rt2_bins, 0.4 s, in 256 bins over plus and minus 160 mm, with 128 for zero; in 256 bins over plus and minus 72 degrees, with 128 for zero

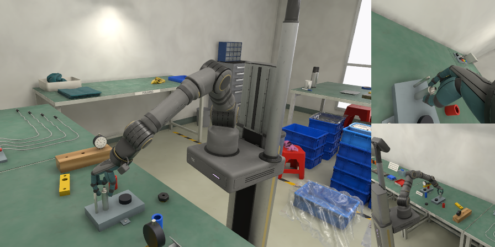R 583 91 885, 0 0 -100, 70 -71 0, 12, tips 11 22 105, 17 55 106, 5 38 58. Base. Camera 744 762 1324, -52 -79 -32, -84 54 3

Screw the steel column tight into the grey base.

0 128 128 128 128 128 128 255 129 138 127 128 118 126 128 128 128 128 128 128
